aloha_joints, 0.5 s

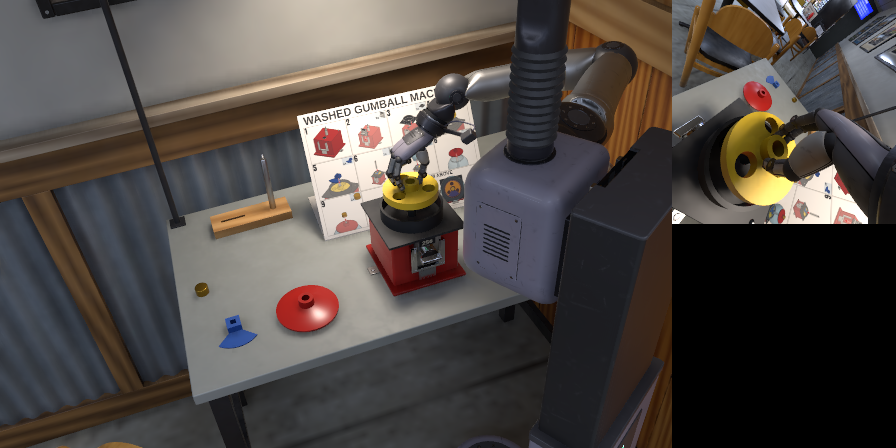R joints 109 85 67 133 -84 -48 -13, 381 -150 975, 2 1 -100, 53 85 2, 27, tips 12 17 104, 20 57 105, 5 57 105, -8 36 46. Torso joints 794. Base. Camera -290 686 1715, 58 -53 -61, -73 -67 -11
[1.895, 1.492, 1.172, 2.328, -1.471, -0.845, -0.233, 0.34, 0.012, 0.017, 0.104, 0.020, 0.057, 0.105, 0.005, 0.057, 0.105, -0.008, 0.036, 0.046, 0.794, 0.000, 0.000, 0.000]

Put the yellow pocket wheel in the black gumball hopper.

[1.870, 1.486, 1.145, 2.322, -1.503, -0.808, -0.237, 0.16, 0.015, 0.035, 0.100, 0.018, 0.046, 0.102, 0.005, 0.050, 0.103, -0.008, 0.036, 0.046, 0.794, 0.000, 0.000, 0.000]
